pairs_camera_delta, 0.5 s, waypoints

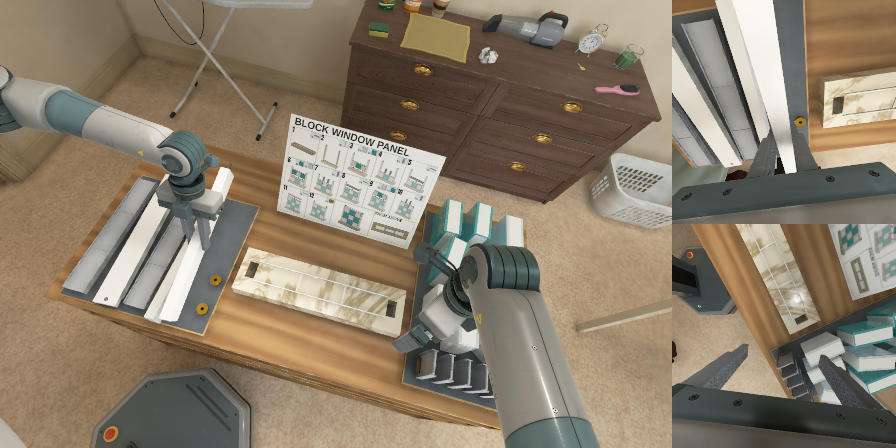R 169 185 615, -11 48 87, 75 -54 39, 128. L -340 46 800, -17 70 69, 97 26 -3, 24. Base. Camera 878, 10 -48 -87

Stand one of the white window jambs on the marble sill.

R: position x=+0 y=+0 z=+0 | L: position x=+46 y=-38 z=-91 rotation rx=+34.5 ry=+9.3 rz=-1.0 grip=-24 | base forward=+0 left=+0 turn_left=+0.0
